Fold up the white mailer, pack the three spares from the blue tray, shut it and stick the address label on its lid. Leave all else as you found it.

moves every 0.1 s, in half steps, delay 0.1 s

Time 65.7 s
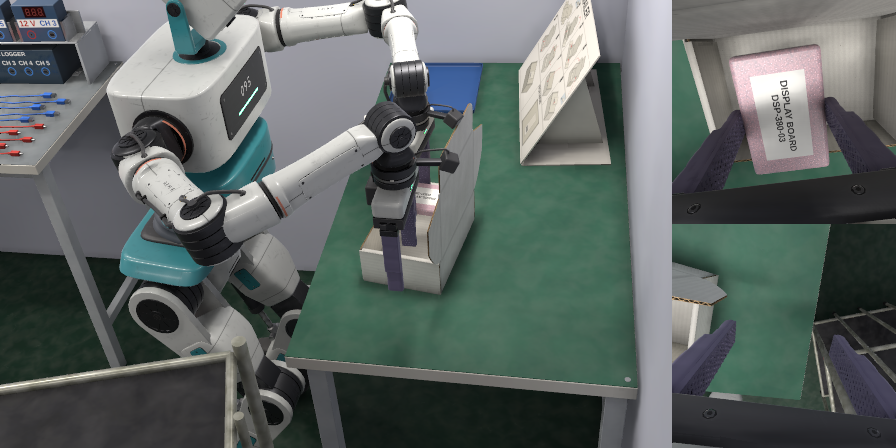C538 R499737517500600500474500403100e431688491 L508756583500600501463501407083e501691657

L497510448
hold
hold
hold
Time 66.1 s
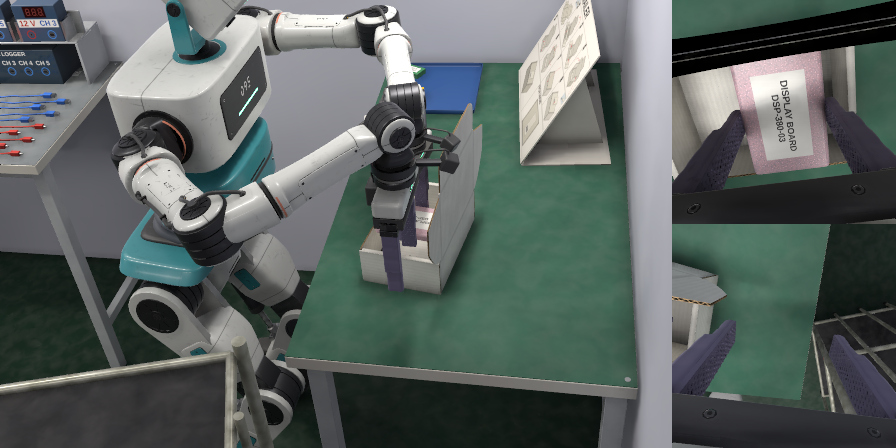C538 R499737517500600500474500403100e431688491 L506758570500600501461501408083e498692644

hold
R500500500
L500518500
L501550498500498500500
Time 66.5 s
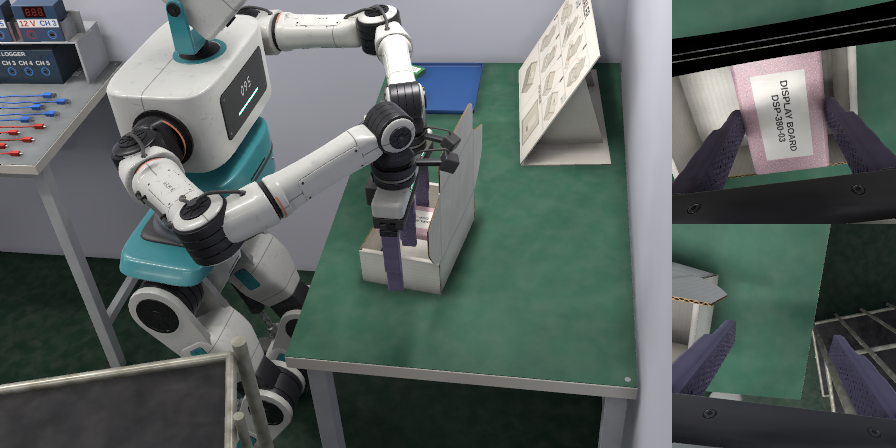C538 R499737517500600500474500403100e431688491 L506758570500600500461500408083e498692645

L499572497
L499578497
L500570500498500499500
L500554500
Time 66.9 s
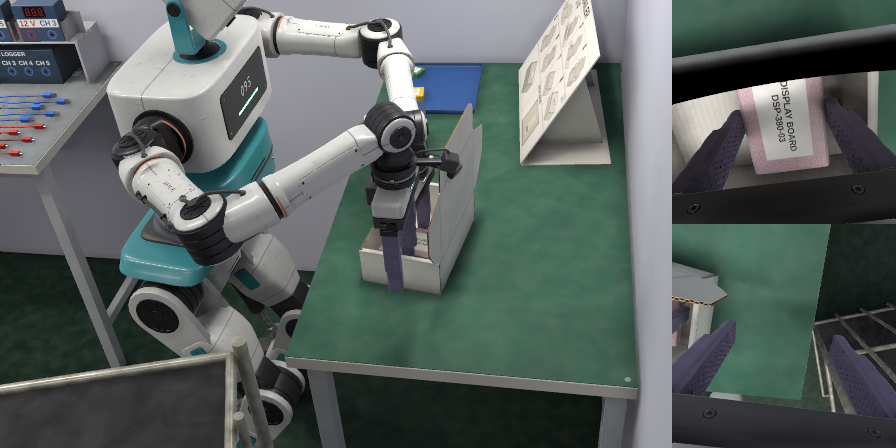C538 R499737517500600500474500403100e431688491 L506773570500600501462501408083e498699644

L500534500
L500518500
L500506500500500500510
L500502500
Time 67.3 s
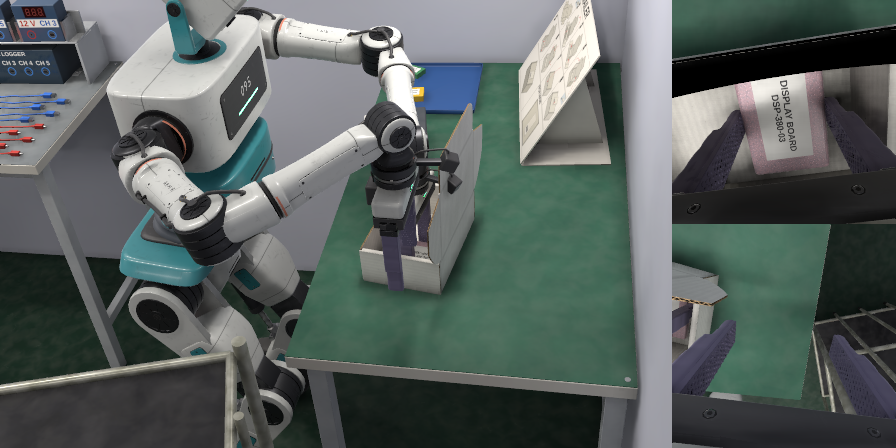C538 R499737517500600500474500403100e431688491 L506780570500600500462500408083e498704644

hold
hold
hold
hold
L500472500
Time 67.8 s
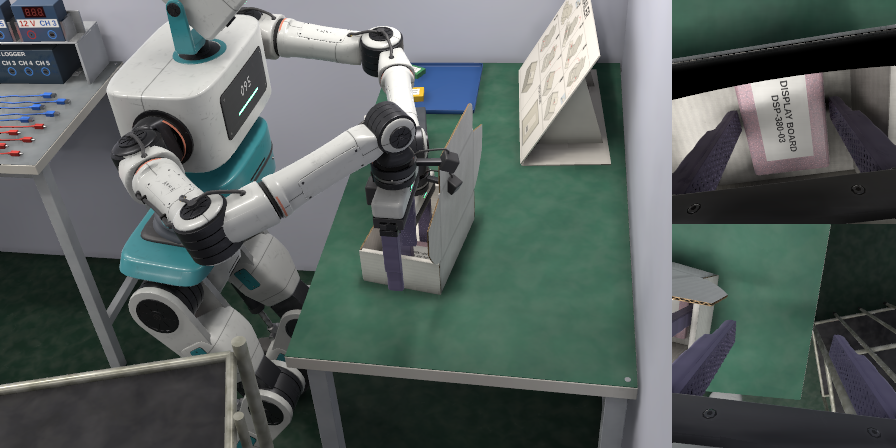C538 R499737517500600500474500403100e431688491 L506780570500600500462500408093e498704644

L500440500
L500408500
L501392506500498500496
L505400534
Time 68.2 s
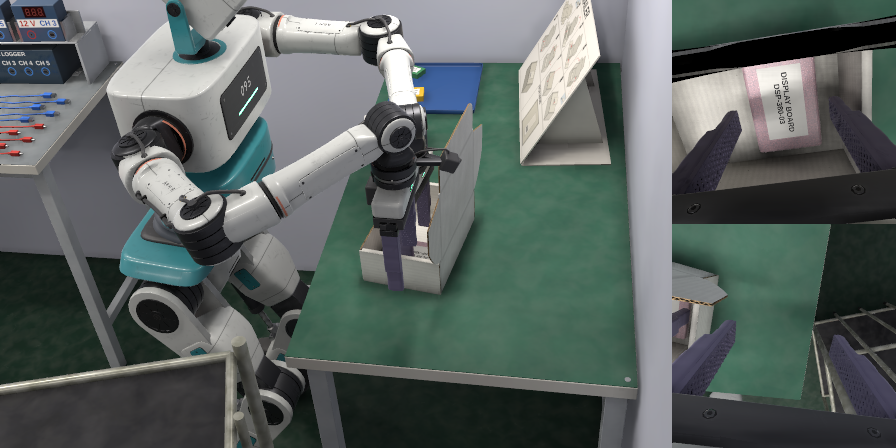C538 R499737517500600500474500403100e431688491 L506765570500600500462500407093e498698645

L512422568502496501490
L520456604501492503500
L523486630499490502484
L526500643500490500500
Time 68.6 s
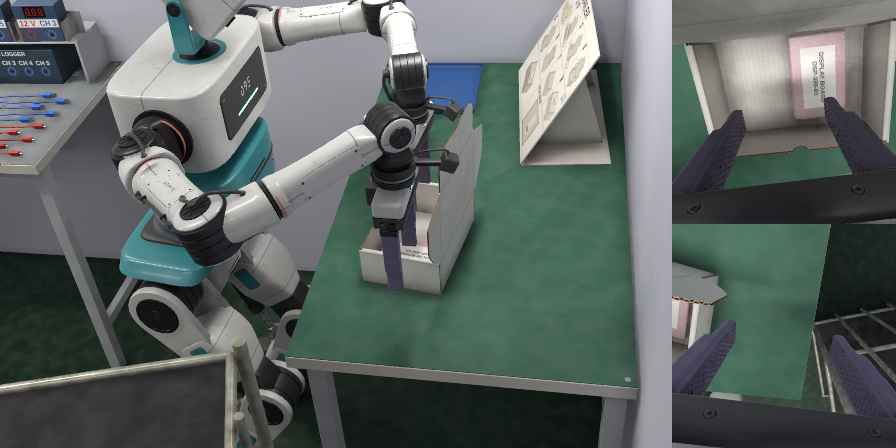C538 R499737517500600500474500403100e431688491 L509751584500600500465500406083e502689658

L525502645502490501494e497502634
L525502645503490502500e482498635
L525504645502490501494
L524504644502490501500
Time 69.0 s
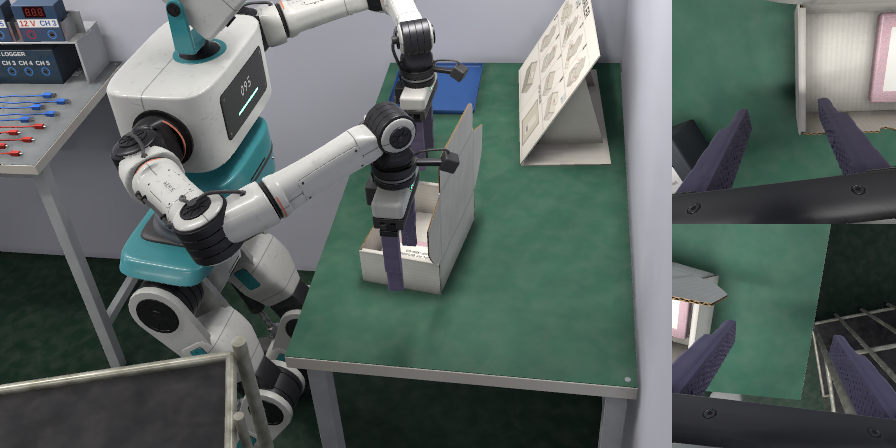C538 R499737517500600500474500403100e431688491 L515751619501600499473499404065e501690689

L521502645502490501497
L515502646502490501500
L508504646503490502500
L499506645503492502500
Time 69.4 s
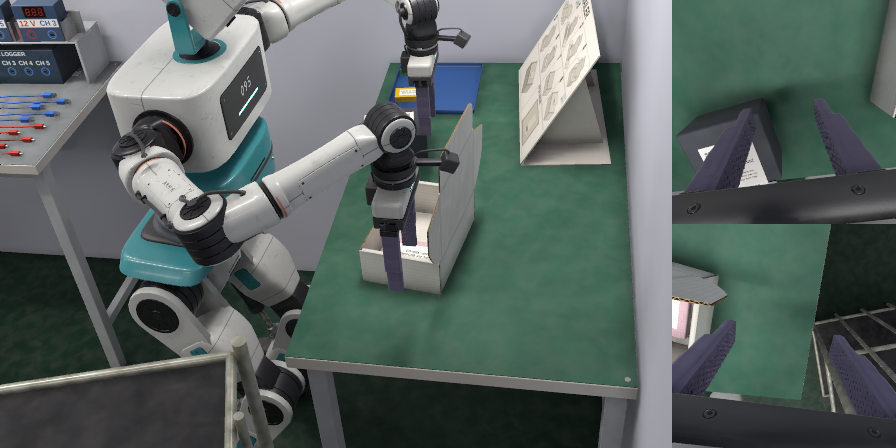C538 R499737517500600500474500403100e431688491 L519751650500600499481499402062e490693716

L493506644502492501500
L489506644502492501500
L486504644503492499500
L484504643503494499500
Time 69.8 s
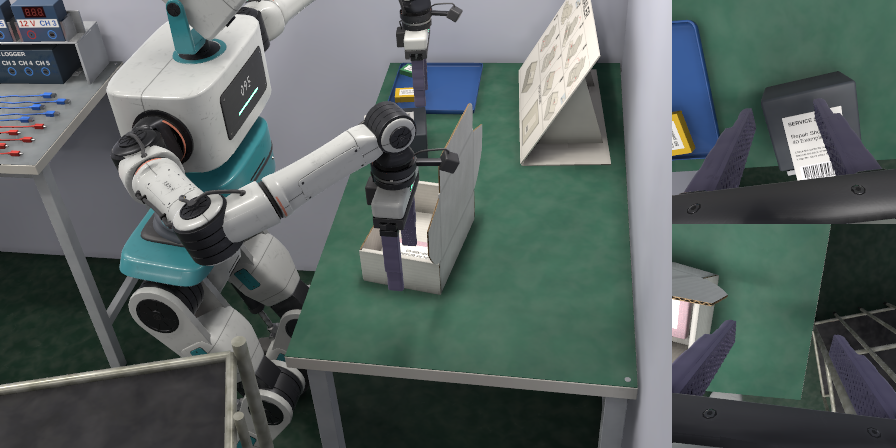C538 R499737517500600500474500403100e431688491 L517752682500600499487499401062e471696736

L484506643502494501500
L486506644502492501500
L487512638500492500500
Re498500499 L488542610500494500500e441512515
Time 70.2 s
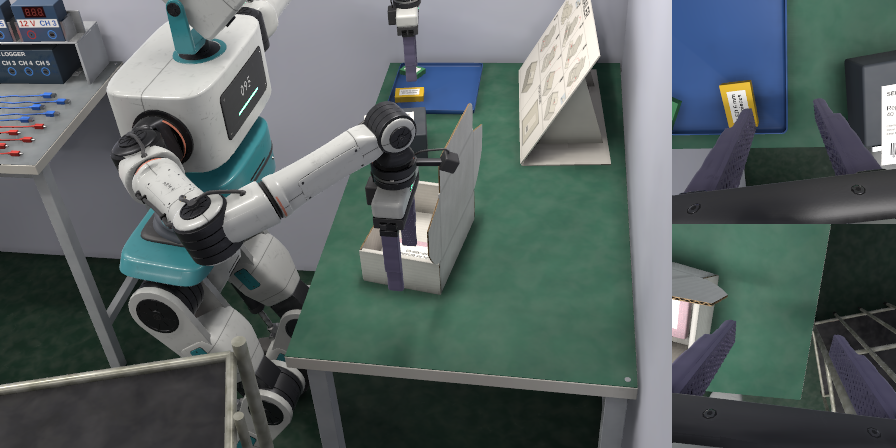C538 R499737517500600500474500403100e431688491 L514754713500600499492499400062e450699747

L492570577503496499500e461512509
L499552539
L499518513
hold
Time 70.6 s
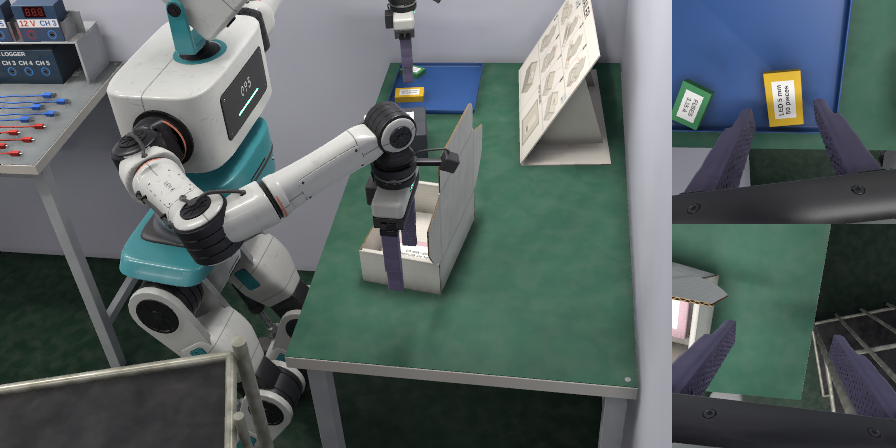C538 R499737517500600500474500403100e431688491 L512764728500600500495500400062e440701749

hold
L503536499
L504570498
L503572499
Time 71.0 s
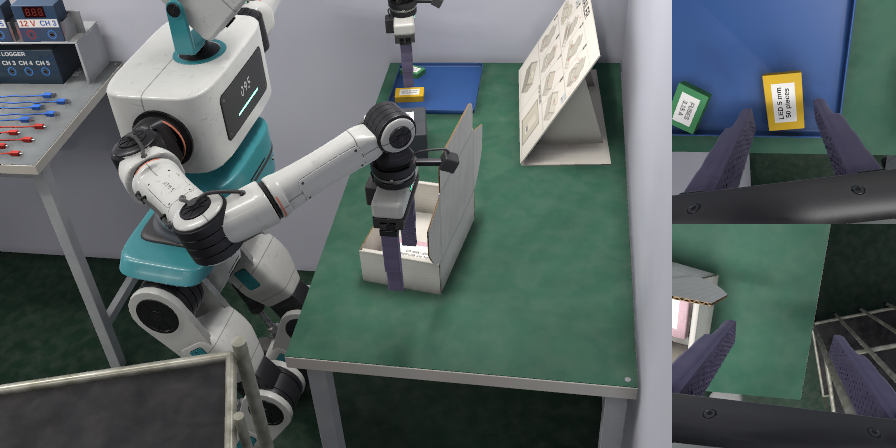C538 R499737517500600500474500403100e431688491 L512769728500600500494500400062e440701749

L502552501500500500480
L500532500
L501514498
L500504500
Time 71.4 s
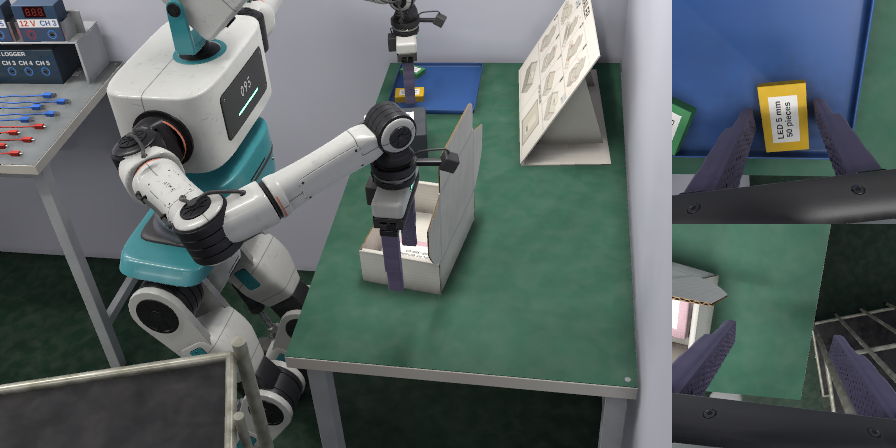C538 R499737517500600500474500403100e431688491 L513779728500600500494500400062e442700749

L500502500
hold
hold
L500502500500500500496
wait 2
L500454500
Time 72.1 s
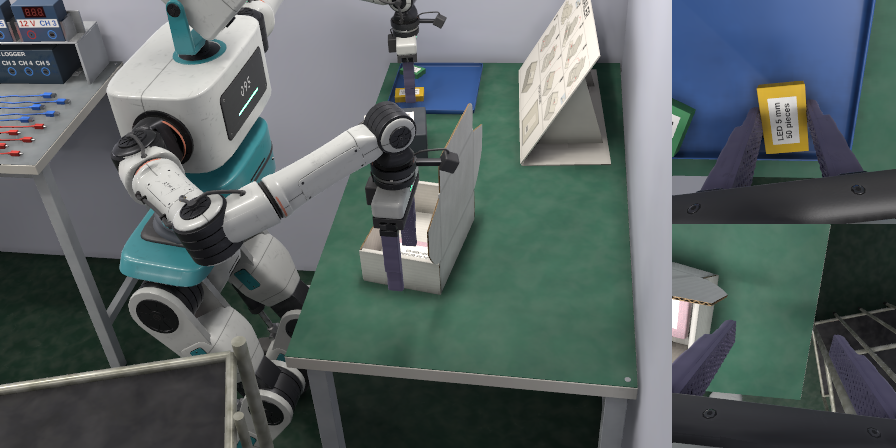C538 R499737517500600500474500403100e431688491 L513780727500600500494500400046e442700749

L498408499
L499388494
L502396482500502500506
L504428437499506502500
